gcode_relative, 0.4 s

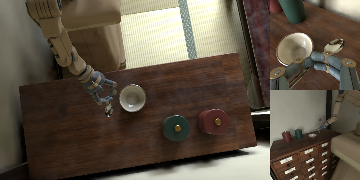R 476 100 104, 63 49 -60, 60 -80 -1, 0, tips 0 -7 109, 10 1 108, -10 4 109. Camera 568 162 1118, -11 3 -99, 16 99 1

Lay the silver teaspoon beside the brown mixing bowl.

G91 G1 X8.5 Y-32.7 Z-65.2 A-1.3 B2.0 C10.9 S0.0
